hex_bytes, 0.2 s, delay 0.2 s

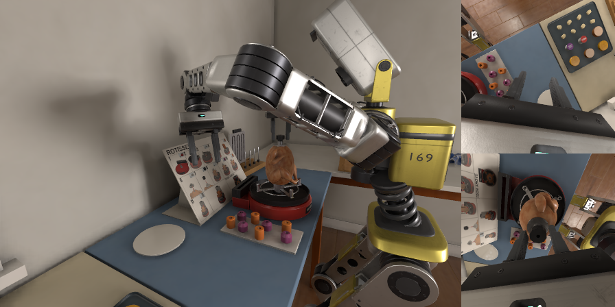R 185 145 822, 0 100 1, 100 0 -2, 43. L -66 146 533, 15 91 -38, -94 0 -35, 48. Base. Camera 435, -1 24 97, 100 3 0

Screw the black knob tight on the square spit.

8008008008088002BB9CA800800800800800800906800800800
